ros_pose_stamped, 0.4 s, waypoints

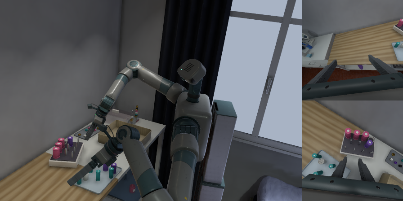R 653 -112 187, 42 8 -90, 20 -98 0, 45. L 469 491 370, 67 11 -73, -8 -97 -22, 128. Base. Camera 139 1345 1059, 9 -93 -36, -99 -14 10
right_pose: {position: {x: 0.6535, y: -0.1117, z: 0.1869}, orientation: {x: -0.970, y: -0.097, z: -0.221, w: 0.020}}
right_gripper: {position: 0.0447}
left_pose: {position: {x: 0.4694, y: 0.4911, z: 0.3704}, orientation: {x: -0.928, y: 0.078, z: -0.355, w: 0.088}}
left_gripper: {position: 0.1280}
base: {forward: 0.0000, left: 0.0000, turn_left: 0.000}

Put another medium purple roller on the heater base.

right_pose: {position: {x: 0.5471, y: -0.0638, z: 0.1640}, orientation: {x: -0.970, y: -0.105, z: -0.216, w: 0.022}}
left_pose: {position: {x: 0.4692, y: 0.4918, z: 0.3701}, orientation: {x: -0.927, y: 0.078, z: -0.355, w: 0.089}}
base: {forward: 0.0000, left: 0.0002, turn_left: 0.000}
